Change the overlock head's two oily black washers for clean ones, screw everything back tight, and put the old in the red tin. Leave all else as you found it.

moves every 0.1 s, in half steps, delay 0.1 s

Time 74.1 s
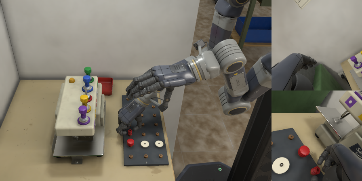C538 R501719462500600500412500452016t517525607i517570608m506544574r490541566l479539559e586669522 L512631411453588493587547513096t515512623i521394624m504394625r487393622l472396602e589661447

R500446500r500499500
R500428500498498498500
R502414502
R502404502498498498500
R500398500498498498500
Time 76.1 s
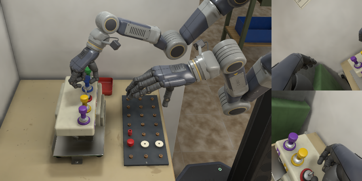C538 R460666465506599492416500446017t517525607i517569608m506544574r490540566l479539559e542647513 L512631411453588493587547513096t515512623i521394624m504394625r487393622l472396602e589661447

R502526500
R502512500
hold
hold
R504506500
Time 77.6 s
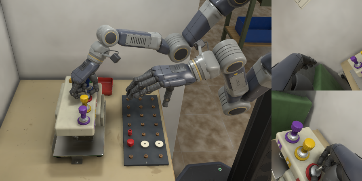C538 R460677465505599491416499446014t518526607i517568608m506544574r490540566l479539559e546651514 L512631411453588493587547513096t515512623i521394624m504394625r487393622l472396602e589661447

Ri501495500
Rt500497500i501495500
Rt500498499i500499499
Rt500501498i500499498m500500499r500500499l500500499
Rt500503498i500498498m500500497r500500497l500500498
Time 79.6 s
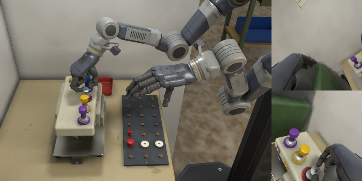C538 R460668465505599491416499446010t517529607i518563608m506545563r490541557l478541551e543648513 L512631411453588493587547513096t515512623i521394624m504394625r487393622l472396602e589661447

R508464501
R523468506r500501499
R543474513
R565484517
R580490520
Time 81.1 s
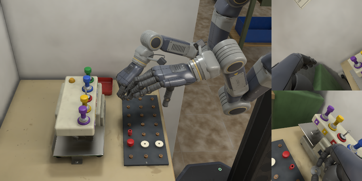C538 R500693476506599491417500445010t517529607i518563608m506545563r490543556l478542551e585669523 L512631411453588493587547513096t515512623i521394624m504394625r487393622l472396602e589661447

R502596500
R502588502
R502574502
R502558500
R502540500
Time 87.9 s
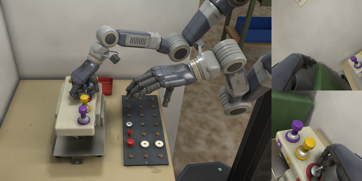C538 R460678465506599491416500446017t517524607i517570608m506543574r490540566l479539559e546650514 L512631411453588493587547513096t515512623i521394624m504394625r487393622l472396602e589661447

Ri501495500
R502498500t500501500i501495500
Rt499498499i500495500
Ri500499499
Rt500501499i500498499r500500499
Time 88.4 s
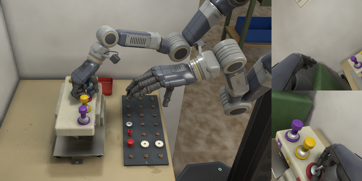C538 R460678465506599491416500446011t517526607i518563608m506543574r490540566l479539559e546650514 L512631411453588493587547513096t515512623i521394624m504394625r487393622l472396602e589661447

Rt501504499i501497498m500500498r500500498l500500498
Rm500500497r500500497l500500497
Rt501504499i501496498m500500497r500500497
Rt500504499i501494498m500500497r500500497l501500497
Rt500505498m500500497r500500497
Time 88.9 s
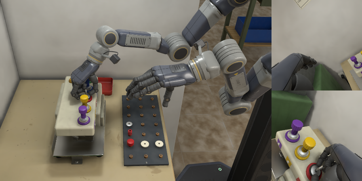C538 R460678465506599491416500446010t518528606i518563608m507543571r490540563l479539557e546650514 L512631411453588493587547513096t515512623i521394624m504394625r487393622l472396602e589661447

Ri501493497m500500497r500500497l501501498
Ri501492497m500500497r500500497l500501498
hold
R502498500m500500497r500501498l500500498
R502490500
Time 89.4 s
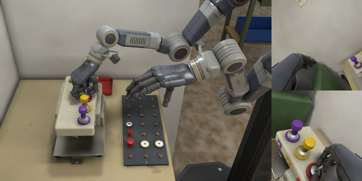C538 R460678465506599491416500446009t518529607i518563608m507543567r490540559l479540554e546650514 L512631411453588493587547513096t515512623i521394624m504394625r487393622l472396602e589661447

R502482500t500505497m500500497r500501498l500501498
R504472500
R504466500
R502464500m500501499r499501499l500501499
R502464500
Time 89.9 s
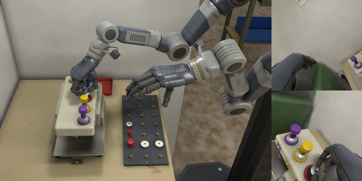C538 R460672465506599491416500446009t518529607i518563609m507543563r491541557l478541551e544649514 L512631411453588493587547513096t515512623i521394624m504394625r487393622l472396602e589661447

R502466500
R504466502m500501500r500502499
R513468507
R523470514
R540476523
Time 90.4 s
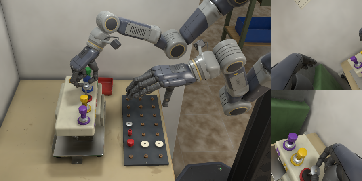C538 R461663466505599491416500446010t518529607i518563609m507545563r490543556l478542551e543648514 L512631411453588493587547513096t515512623i521394624m504394625r487393622l472396602e589661447

R557484534
R571492543
R582498550
R586506552
R584514550
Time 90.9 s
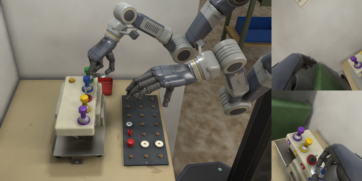C538 R477660476505599491416499446010t518529607i518563609m507545563r490543556l478542551e552656519 L512631411453588493587547513096t515512623i521394624m504394625r487393622l472396602e589661447

R575532545
R565552539
R552572530
R538586523
R525596514
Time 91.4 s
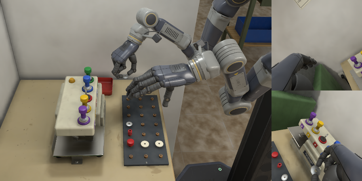C538 R497674488505599491416500446010t518529607i518563609m507545563r490543556l478542551e579667524 L512631411453588493587547513096t515512623i521394624m504394625r487393622l472396602e589661447

R515598509
R508600503
R504598502
R502592500
R502584500
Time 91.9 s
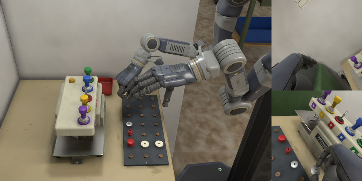C538 R499699490506599491416500446010t518529607i518563609m507545563r490543556l478542551e590669524 L512631411453588493587547513096t515512623i521394624m504394625r487393622l472396602e589661447

R502570500
R502554500
R502538500
R504524500
R502510500
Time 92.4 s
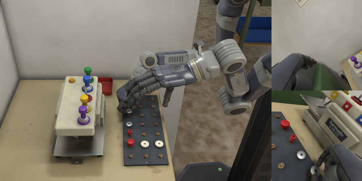C538 R499718490506599491416500446010t518529607i518563609m507545563r490543556l478542551e593669524 L512631411453588493587547513096t515512623i521394624m504394625r487393622l472396602e589661447

hold
hold
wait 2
R502502500500498502500
R502506500t499504497i502492495
R502508500
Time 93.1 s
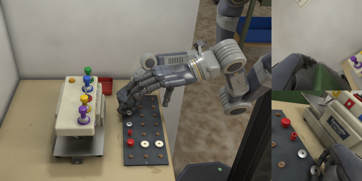C538 R500720490505600492417500445010t518529607i518563609m507545563r490543556l478542551e593669524 L512631411453588493587547513096t515512623i521394624m504394625r487393622l472396602e589661447

R500508500
hold
R502502500
R502504500
R502504500t499503498i500494497
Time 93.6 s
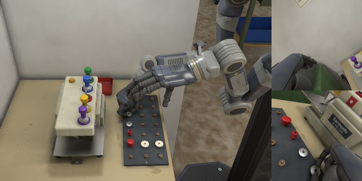C538 R499721490505600491416500445010t517529607i519563608m507545563r490543556l478542551e593669524 L512631411453588493587547513096t515512623i521394624m504394625r487393622l472396602e589661447

R502502500t500501499i500498499
Rt500499500i500501500
Rt500497500i500502500
Rt500496501i500504500
Rt500496500i500506500m500499503r500499502l500499501
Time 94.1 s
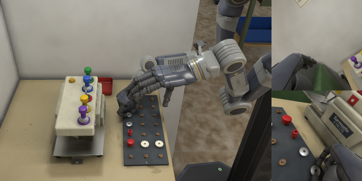C538 R499722490505600492416500445012t517527607i519565608m507545563r490543556l478542551e593669524 L512631411453588493587547513096t515512623i521394624m504394625r487393622l472396602e589661447

Ri499504500m500499507r500496503l501497503
Rm500498507r500499505l501498505
Rm500499507r500499504
Rm500500505r500502505l500500503
Rr500499505l500500503
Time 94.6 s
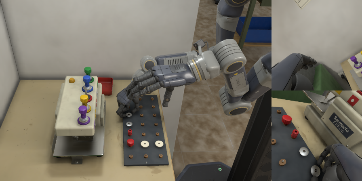C538 R499722490505600492416500445017t517524607i518569608m507543570r490541560l479539555e593669524 L512631411453588493587547513096t515512623i521394624m504394625r487393622l472396602e589661447

Rl500500503
Rr500499503
R502496500t499499500i499502500m500500501l500500502
R502488500
R502478500
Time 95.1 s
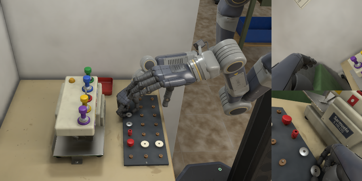C538 R499721490505600492416500445018t517524607i517570608m507544574r490540566l478539559e593669524 L512631411453588493587547513096t515512623i521394624m504394625r487393622l472396602e589661447

R502464500
R502450500
R500436500
R500422498498500498500
R502410498
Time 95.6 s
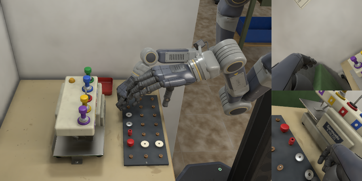C538 R499710490505600491416499445019t516523607i517571608m507544574r490540566l478539559e593669524 L512631411453588493587547513096t515512623i521394624m504394625r487393622l472396602e589661447

R502400500
R498396498
R494398496500500498500
R487400491
R477402484498500498500
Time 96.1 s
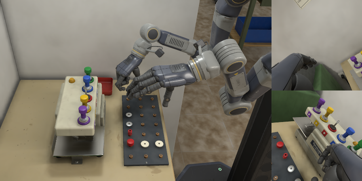C538 R498680489506599491416500445019t516523607i517571608m507544574r490540566l478539559e579667524 L512631411453588493587547513096t515512623i521394624m504394625r487393622l472396602e589661447

R460414473
R447430466
R435450457
R424470451498500498500
R418486448
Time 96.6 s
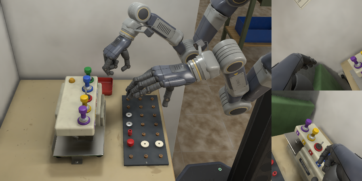C538 R486662481507599490416500445019t516523607i517571608m507544574r490540566l478539559e559660521 L512631411453588493587547513096t515512623i521394624m504394625r487393622l472396602e589661447

R418498446
R424506451
R435514459498502502500
R452524469
R469532482
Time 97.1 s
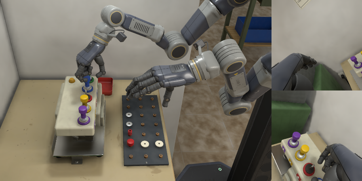C538 R464662467508599489416501445019t516523607i517571608m507544574r490540566l478539559e543648514 L512631411453588493587547513096t515512623i521394624m504394625r487393622l472396602e589661447

R485540491
R498544498
R502538502
R502526502
R502512500
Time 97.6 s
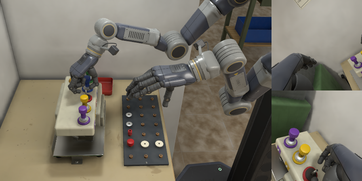C538 R459673465508599488416500446019t516523607i517571608m507544574r490540566l478539559e544649514 L512631411453588493587547513096t515512623i521394624m504394625r487393622l472396602e589661447

hold
hold
hold
R504506502
R506514502
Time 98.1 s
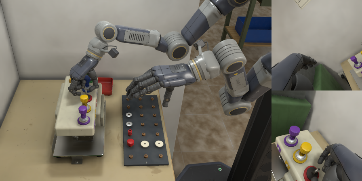C538 R460674465507599488416500446019t516523607i517571608m507544574r490540566l478539559e545649514 L512631411453588493587547513096t515512623i521394624m504394625r487393622l472396602e589661447

R504518502
R502518502
R502514500
R502508500
R502504500
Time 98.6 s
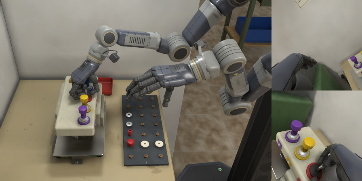C538 R460679465508599488416500446019t516523607i517571608m507544574r490540566l478539559e546650514 L512631411453588493587547513096t515512623i521394624m504394625r487393622l472396602e589661447

hold
hold
Rt501505500i501495500
hold
Ri501495500
Rt500501500i500497500
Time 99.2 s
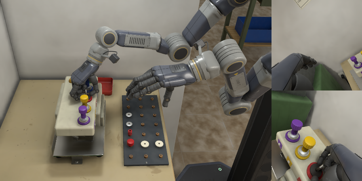C538 R460679465508599488416500446014t517526607i517568608m507544574r490540566l478539559e546651514 L512631411453588493587547513096t515512623i521394624m504394625r487393622l472396602e589661447

R502500500t500500499i500497499m500500499r500500499
Rt500502498i501495497m500500497r500500497l501500498
Rt500503498
Rt501505498i501495498m500500497r500500497l501501497
Rt500505498m500500497r500500497
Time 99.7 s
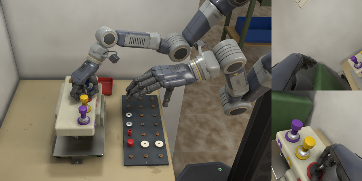C538 R460679465507599488416500446014t517526607i518566607m507544571r490540563l479540557e546651514 L512631411453588493587547513096t515512623i521394624m504394625r487393622l472396602e589661447

Rm500500497r500500497l501500498
Rm500500497r500500497l500500498
R502498500
R502490500m500500497r500500497l500500498
R502480500
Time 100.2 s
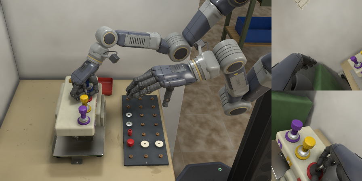C538 R460679465508599488416500446013t517526607i518567608m507544567r490540560l479540554e546650514 L512631411453588493587547513096t515512623i521394624m504394625r487393622l472396602e589661447

R502470502m500500497r500501497l500501498
R502464502
R502464500m500501498l500501498
R502464500
R502464500m500501498r499501499l500501499
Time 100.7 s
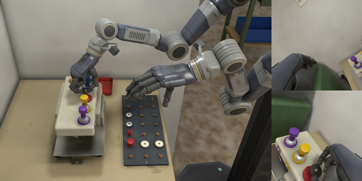C538 R460671465507599488416500446014t517526607i518567608m507544564r491541557l478541552e544649514 L512631411453588493587547513096t515512623i521394624m504394625r487393622l472396602e589661447

R502466502
R503466510
R502468522500502500500
R501474544502506500500
R501482564502508500500
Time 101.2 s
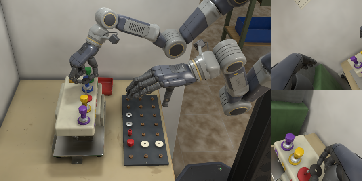C538 R460662469507599488415500447014t517526607i518567608m507545562r490542556l478542551e541646514 L512631411453588493587547513096t515512623i521394624m504394625r487393622l472396602e589661447

R500490584502510500500
R499496598504514500500
R499500602504516502500
R499498604504516502500
R499500604504516500500
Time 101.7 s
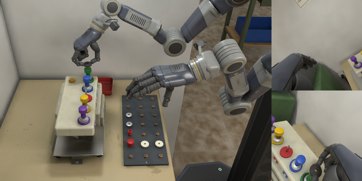C538 R459660494505599490409501458014t517526607i518567608m507545562r490542556l478542551e543649522 L512631411453588493587547513096t515512623i521394624m504394625r487393622l472396602e589661447

R497502602504518500500
R499510602506520502500
R499522600506520502500e514510533
R498540590504518502500
R500556580504518502500
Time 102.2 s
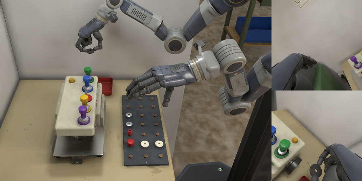C538 R458664523503600494403501475014t517526607i518567608m507545562r490542556l478542551e547651531 L512631411453588493587547513096t515512623i521394624m504394625r487393622l472396602e589661447

R501572564506518502500
R501584548506518502500
R502596528504518502500
R501600514504518502500
R502596506504514502500
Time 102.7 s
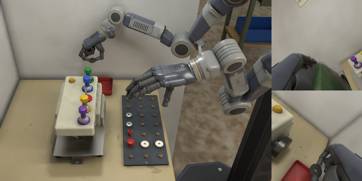C538 R457690538501600497400501494014t517526607i518567608m507545562r490542556l478542551e557658532 L512631411453588493587547513096t515512623i521394624m504394625r487393622l472396602e589661447

R502588500504512502500
R502574498504510502500
R502558498502508502500
R504540498
R504524498
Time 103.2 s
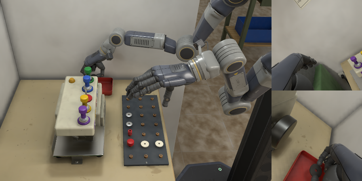C538 R457709538501600500400501502014t517526607i518567608m507545562r490542556l478542551e560661530 L512631411453588493587547513096t515512623i521394624m504394625r487393622l472396602e589661447

R502510498
R502502498500502500500
hold
hold
hold
R502498500
